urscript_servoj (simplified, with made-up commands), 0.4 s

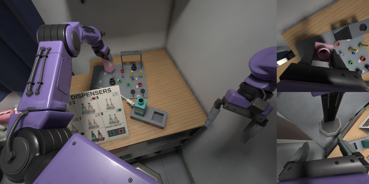R joints 162 -4 14 109 36 -97 42, 363 -145 311, -48 0 -88, 0 100 0, 94. L joints 115 29 -12 54 27 -48 153, 636 552 139, 34 1 -94, 3 -100 0, 55. Torso joints 773. Base. Head 28 54. Camera 116 35 699, 52 27 -81, 46 -89 0
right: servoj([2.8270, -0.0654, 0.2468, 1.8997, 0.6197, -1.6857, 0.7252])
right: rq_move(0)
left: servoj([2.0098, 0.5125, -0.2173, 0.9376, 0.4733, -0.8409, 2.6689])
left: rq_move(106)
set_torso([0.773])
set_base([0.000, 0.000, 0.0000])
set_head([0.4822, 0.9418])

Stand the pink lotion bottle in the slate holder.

right: servoj([2.8269, -0.0654, 0.2465, 1.9013, 0.6185, -1.6829, 0.7236])
left: servoj([2.3386, 0.4525, -0.2891, 1.1170, 0.4088, -0.9834, 2.7310])
left: rq_move(136)
